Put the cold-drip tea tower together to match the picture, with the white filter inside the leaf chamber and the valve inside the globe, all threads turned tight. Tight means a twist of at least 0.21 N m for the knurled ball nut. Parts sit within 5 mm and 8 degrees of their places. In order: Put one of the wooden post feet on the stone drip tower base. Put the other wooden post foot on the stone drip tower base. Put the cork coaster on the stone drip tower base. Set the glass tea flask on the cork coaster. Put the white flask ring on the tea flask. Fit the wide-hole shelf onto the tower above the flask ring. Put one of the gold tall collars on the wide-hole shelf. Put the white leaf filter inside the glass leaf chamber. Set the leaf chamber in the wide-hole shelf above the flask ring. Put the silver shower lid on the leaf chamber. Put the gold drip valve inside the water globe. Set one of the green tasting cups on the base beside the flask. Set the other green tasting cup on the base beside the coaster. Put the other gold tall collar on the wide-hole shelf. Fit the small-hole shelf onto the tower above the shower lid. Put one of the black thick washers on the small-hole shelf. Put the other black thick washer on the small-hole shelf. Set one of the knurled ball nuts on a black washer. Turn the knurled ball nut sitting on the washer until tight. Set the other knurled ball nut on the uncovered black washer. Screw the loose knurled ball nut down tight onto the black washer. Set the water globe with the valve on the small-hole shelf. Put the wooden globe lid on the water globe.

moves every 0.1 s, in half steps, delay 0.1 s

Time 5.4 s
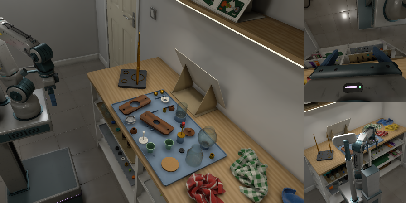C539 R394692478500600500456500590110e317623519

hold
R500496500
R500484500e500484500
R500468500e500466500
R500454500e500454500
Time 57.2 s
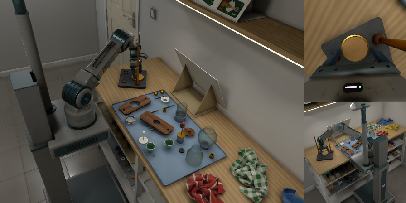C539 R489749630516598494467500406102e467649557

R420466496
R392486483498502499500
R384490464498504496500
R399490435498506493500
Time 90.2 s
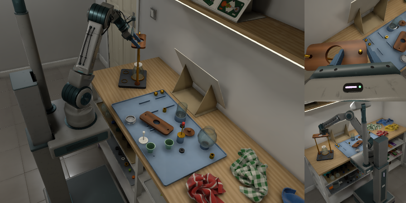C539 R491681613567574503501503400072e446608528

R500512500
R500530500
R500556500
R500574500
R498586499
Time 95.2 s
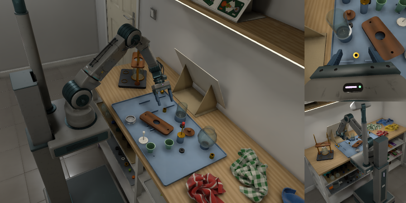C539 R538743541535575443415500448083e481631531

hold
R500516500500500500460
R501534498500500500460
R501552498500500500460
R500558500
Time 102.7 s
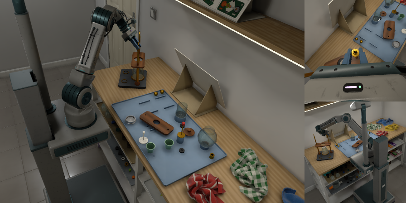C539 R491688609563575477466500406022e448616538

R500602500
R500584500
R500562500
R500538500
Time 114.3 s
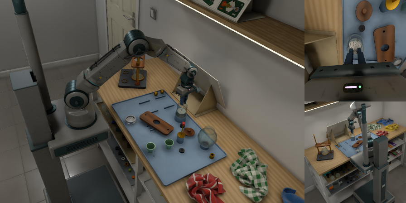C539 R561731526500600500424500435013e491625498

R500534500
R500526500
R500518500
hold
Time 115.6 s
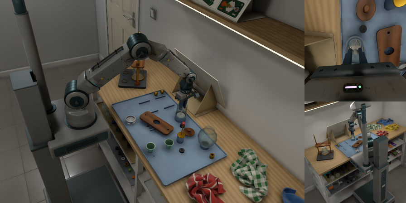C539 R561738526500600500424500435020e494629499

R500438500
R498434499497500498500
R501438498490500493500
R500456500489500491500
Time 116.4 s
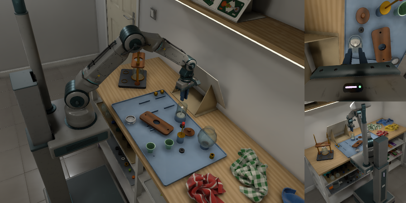C539 R561722526505600495424500435020e486621500

R502502497476498482540
R505504494452496461540
R503502500441494449540
R503500500443494449523
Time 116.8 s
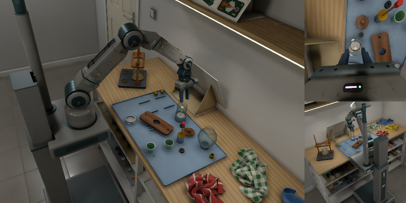C539 R562722525517596480425499434053e482619508

R505498496456494459500
R504498498469496471500
R501498498484498485500
hold
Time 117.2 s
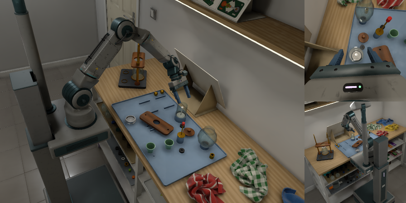C539 R562722525544577453427500431076e473621527

R501500498498500499500
R500500500
hold
hold
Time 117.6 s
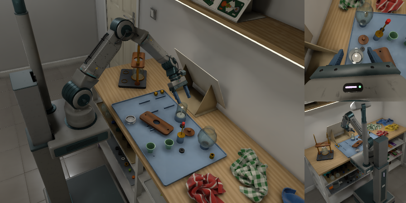C539 R562722525546574451427500431076e472622529

hold
R500516500
R499534502
R497554500
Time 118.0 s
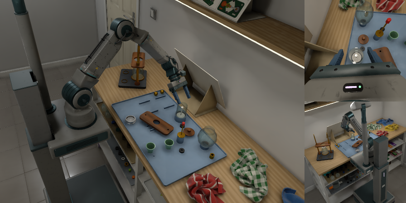C539 R562724525546574451427500431076e473623529

R499560502
R499552502
R500534500
hold
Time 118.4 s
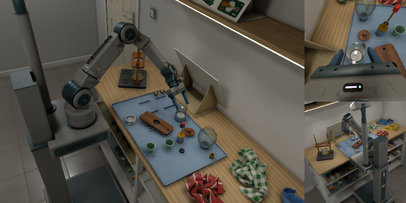C539 R562735525546574451427500431076e476629534

R500504497
R500500500
hold
R500500500500500500494
hold
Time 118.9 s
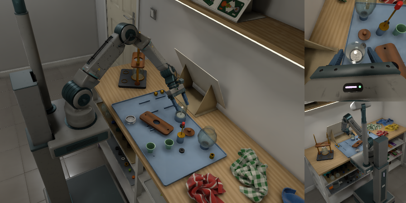C539 R562736525546574451427500431072e476630534

R500500500500500500494
hold
R500500500500500500494
hold
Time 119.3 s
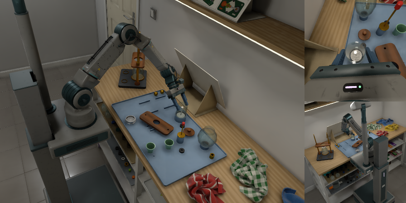C539 R562736525546574451427500431061e476630534

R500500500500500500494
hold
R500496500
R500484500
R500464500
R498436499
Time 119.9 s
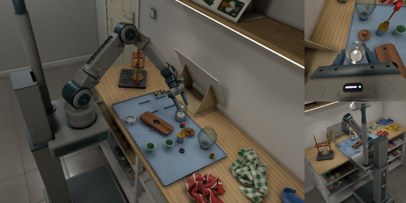C539 R562734525546574451427500431061e476629534

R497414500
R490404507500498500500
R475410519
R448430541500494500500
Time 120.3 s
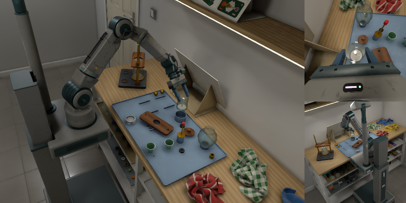C539 R560717526546574452428500431061e471620528

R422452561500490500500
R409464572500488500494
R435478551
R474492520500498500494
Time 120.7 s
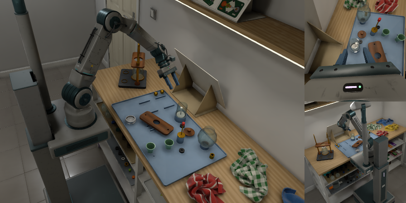C539 R545707539550574456433500426049e459611525

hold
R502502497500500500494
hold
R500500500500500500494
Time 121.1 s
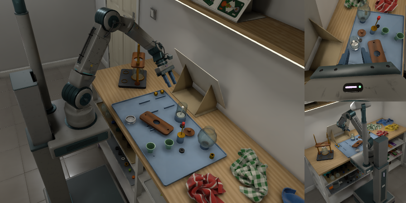C539 R543707539550574456433500425037e456610525

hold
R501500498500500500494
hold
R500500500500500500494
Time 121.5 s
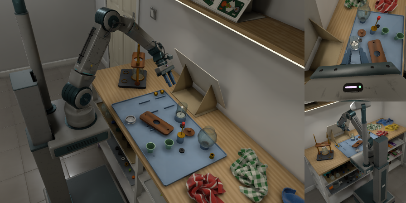C539 R544707539550574456433500425025e456610525

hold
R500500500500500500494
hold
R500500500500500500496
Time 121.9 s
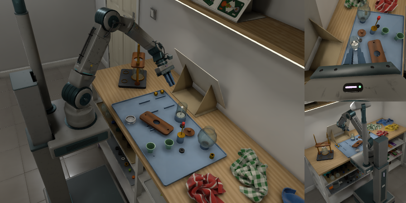C539 R544707539550574456433500425013e456610525

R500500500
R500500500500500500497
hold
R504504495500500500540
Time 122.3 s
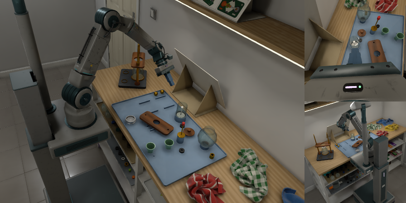C539 R544707539550574456433500425000e456610525

R513510490500498500540
R529524479500498500540
R548540464500496500536
R562552452500494500500
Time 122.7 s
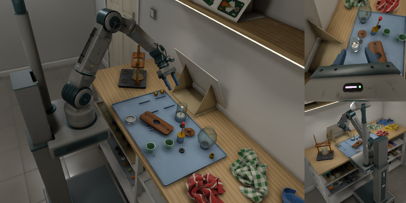C539 R547710536550574456434500425073e458611525

R567554448500494500500
R558546454500494500500
R542534469
R523520483500496500500
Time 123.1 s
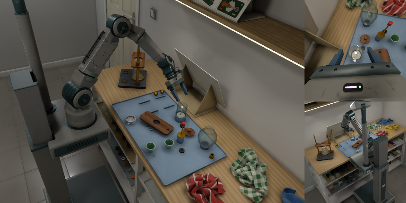C539 R560721527552574458437500422076e468618526

hold
R501500498
hold
hold
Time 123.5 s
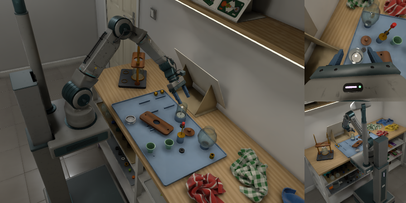C539 R562722525552574459438500421076e471619527

hold
R500516500
R499534502
R499554502
R499560502
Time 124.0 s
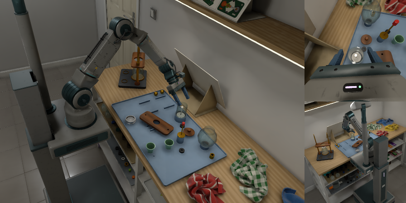C539 R562727526552574459438500422076e472621528

R498550499
R498534499
R500516500
hold
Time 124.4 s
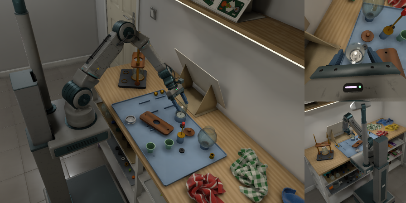C539 R562736525552574458438500422076e474627533

R500500500
hold
R500500500500500500494
hold
R500500500500500500494
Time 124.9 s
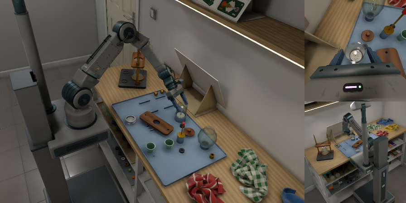C539 R562736526552574459438500421070e475627533

hold
R498498499500500500494
hold
R500498500500500500494
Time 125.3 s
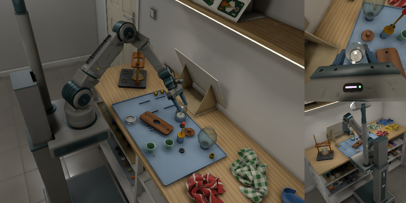C539 R562736526552574459438500421061e475627533

hold
R500496500
R500482500
R500462500
R500432500
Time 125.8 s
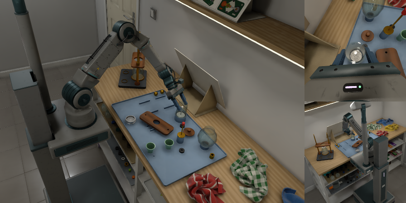C539 R562735526552574458438500421061e474626532

R497406500
R484400511
R465410526500498500500
R435434551500494500500
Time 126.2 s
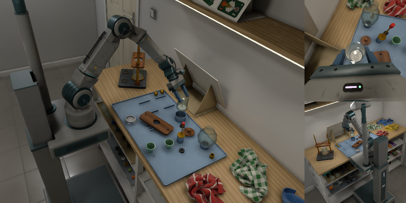C539 R561718526552574459438500421061e469617525

R412452571500492500500
R398462580500490500500
R397464582500490500500
R397464582500490500500
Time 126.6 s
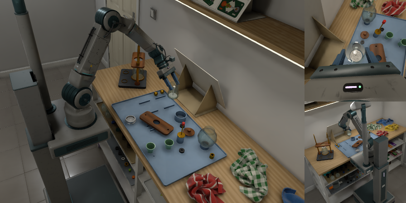C539 R544707539555575462442500418061e455608522

R397464582500492500500
R397466582500492500500
R397466582500490500500
R397464582500490500500
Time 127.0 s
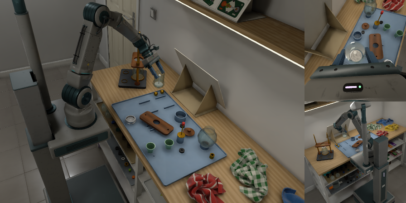C539 R523700556557574465448500414061e444604521

R397464582500490500500
R397464582500490500500
R398464583500490500500
R398464580500490500500
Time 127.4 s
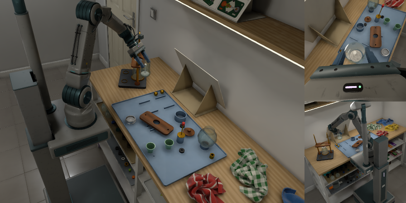C539 R501692572560574470455500411061e436602521

R398466580500490500500
R398466583500490500500e467512530
R404466588500490500500e468518541
R423472600500488500500
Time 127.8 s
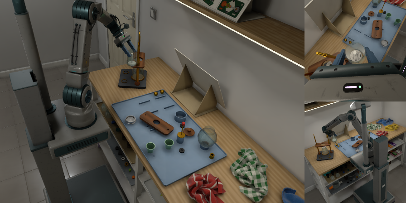C539 R479685589562574474461500408061e430604526

R450480611500486500500
R501498614500484500500
R545512608500484500500
R584524590501488498500
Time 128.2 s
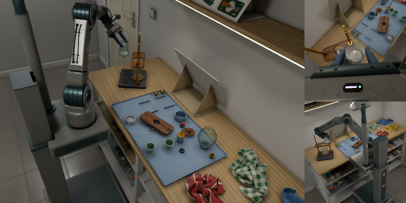C539 R468681611564574480470499405061e427611539

R599528571501490498500
R585524550501492498500
R563516533500494500500
R539510518502496501500
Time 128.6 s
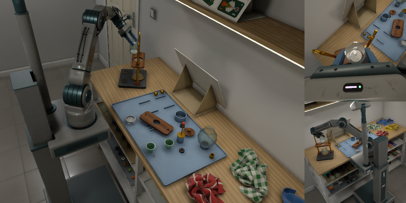C539 R485686627565574484477499403061e435623551

R525506510503496500500
R512502504501498498500
hold
hold
